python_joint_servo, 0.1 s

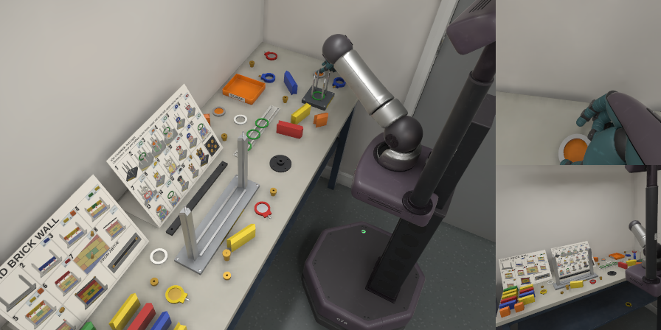R joints 23 68 -42 88 -34 -35 123, 525 -495 43, 71 3 -71, 4 -100 0, 32, tips 15 14 125, 15 79 125, 6 44 74, -10 40 66, -22 39 60. Torso joints 688. Base. Camera 1 1083 1258, 32 -56 -76, -86 -50 0
arm.servo_j([0.404, 1.185, -0.740, 1.543, -0.595, -0.614, 2.138])
arm.gripper.move(0.032)
arm.move_thumb(0.015, 0.014, 0.125)
arm.move_index(0.015, 0.079, 0.125)
arm.move_middle(0.006, 0.044, 0.074)
arm.move_ring(-0.010, 0.040, 0.066)
arm.move_little(-0.022, 0.039, 0.060)
torso.move(0.688)
base.move(0.000, 0.000, 0.000)

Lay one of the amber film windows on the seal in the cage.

arm.servo_j([0.403, 1.246, -0.742, 1.524, -0.533, -0.637, 2.114])
arm.move_thumb(0.015, 0.015, 0.125)
arm.move_little(-0.021, 0.039, 0.059)
